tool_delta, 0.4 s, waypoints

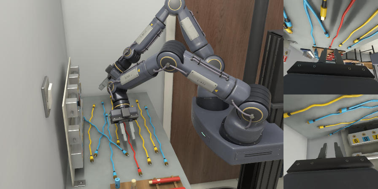R -205 590 1366, -69 71 -9, 5 -7 -100, 23. L -52 652 991, 24 70 -67, 94 1 34, 23. Base. Camera 727, 0 42 91, 100 0 0

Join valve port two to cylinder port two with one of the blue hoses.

R503481513491499501500 L519481512496501496500 B501500500
